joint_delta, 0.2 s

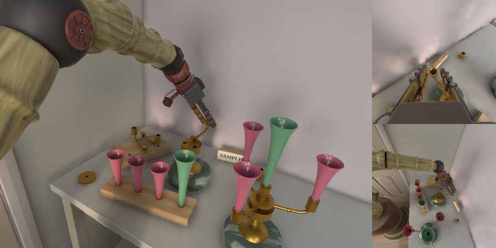R joints -10 8 34 70 -34 45 62, 773 26 185, 50 -31 -81, -53 -85 0, 37. Torso joints 40. Base. Camera 40 -288 579, 77 43 -47, 51 -86 7

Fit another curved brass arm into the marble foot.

R493483495509508512494500
